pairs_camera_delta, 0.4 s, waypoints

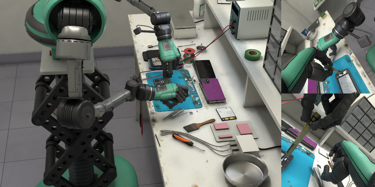R 162 36 1797, 62 59 52, 77 -57 -27, 16, tips 17 25 106, 17 68 107, 6 44 74, -10 41 66, -21 39 60. L 102 -80 1830, 7 80 59, -23 -56 79, 5, tips 14 -38 124, 23 -57 125, 6 -58 125, -10 -43 56, -22 -42 51. Base. Camera 1888, -1 -81 -58

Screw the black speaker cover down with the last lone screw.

R: position x=+0 y=-1 z=+0 thumb thumb_x=+0 thumb_y=-1 thumb_z=+1 index index_x=+0 index_y=+0 index_z=+0 middle middle_x=+0 middle_y=+0 middle_z=-1 ring ring_x=+0 ring_y=+0 ring_z=+0 little little_x=+0 little_y=+0 little_z=+0 | L: position x=+0 y=+1 z=+1 rotation rx=-0.3 ry=+3.3 rz=+2.2 grip=-5 thumb thumb_x=+1 thumb_y=-10 thumb_z=-3 index index_x=-1 index_y=+6 index_z=-2 middle middle_x=+0 middle_y=+4 middle_z=-2 ring ring_x=+0 ring_y=+0 ring_z=+0 little little_x=+1 little_y=+0 little_z=+1 | base forward=+0 left=+0 turn_left=+0.0
